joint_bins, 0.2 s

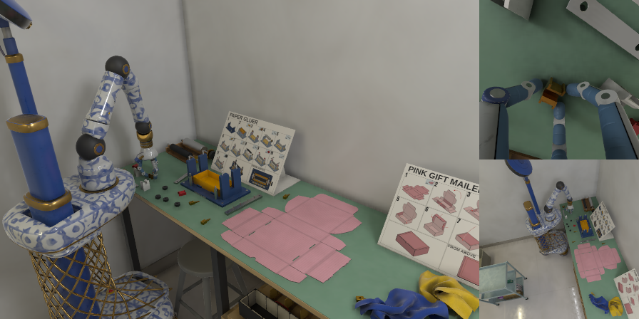R joints 2 31 9 134 -17 17 -49, 383 34 17, 0 -1 -100, 31 95 -1, 36, tips 0 -36 146, 18 11 146, -18 11 146. Torso joints 518. Base. Camera -867 -1330 915, 75 50 -43, 53 -84 -6

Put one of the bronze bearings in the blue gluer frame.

128 128 128 128 128 128 128 54 128 131 129 127 126 129 129 126 129 128 128 128 128
